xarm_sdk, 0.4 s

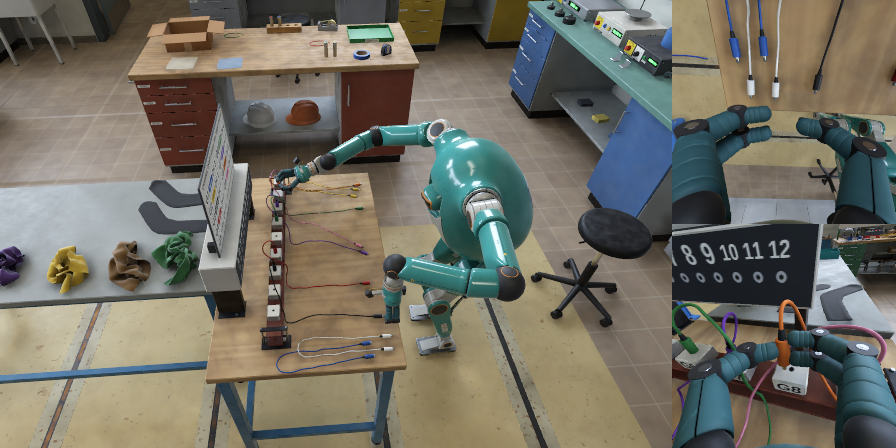R 761 -183 162, 93 25 -26, 25 -97 -2, 7, tips 0 -13 128, 12 11 130, -12 11 129. L 393 454 123, 0 0 -100, -1 -100 0, 24, tips 0 21 130, 12 -20 131, -12 -20 130. Base. Camera 613 1219 1300, -5 -71 -70, -100 8 -1
right.set_servo_cartesian([761.3, -182.5, 162.3, -175.4, -74.6, 10.2])
right.set_gripper_position(48)
right.move_thumb(0.0, -13.2, 127.8)
right.move_index(11.5, 10.8, 129.8)
right.move_middle(-11.5, 11.3, 129.3)
left.set_servo_cartesian([392.7, 453.9, 122.8, 180.0, -0.2, -0.6])
left.set_gripper_position(161)
left.move_thumb(0.0, 21.0, 129.6)
left.move_index(11.5, -20.2, 130.6)
left.move_middle(-11.5, -19.9, 130.5)
base.move(0.0, 0.0, 0.0)

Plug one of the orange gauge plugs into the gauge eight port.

right.set_servo_cartesian([779.8, -180.9, 159.0, -73.7, -88.7, -92.0])
right.set_gripper_position(0)
right.move_thumb(0.0, 3.2, 116.8)
right.move_index(11.5, -4.7, 120.5)
right.move_middle(-11.5, -2.8, 121.1)
left.set_servo_cartesian([393.1, 453.9, 122.9, 180.0, -0.2, -0.7])
left.set_gripper_position(160)
left.move_thumb(0.0, 20.9, 129.6)
left.move_index(11.5, -20.5, 131.1)
left.move_middle(-11.5, -19.8, 130.5)
base.move(0.0, -0.1, 0.0)
